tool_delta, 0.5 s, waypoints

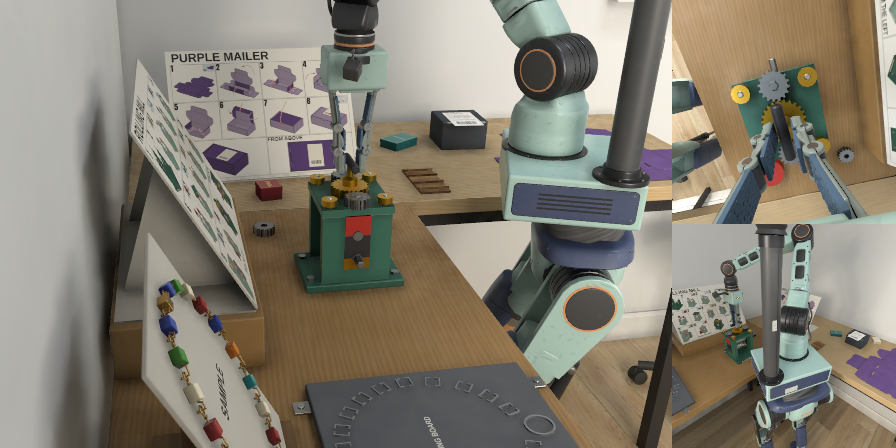R 35 424 1216, 0 100 0, -98 0 -22, 20. Base. Camera 633, 1 41 91, 100 -3 0

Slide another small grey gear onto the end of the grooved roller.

R498499478500500503502
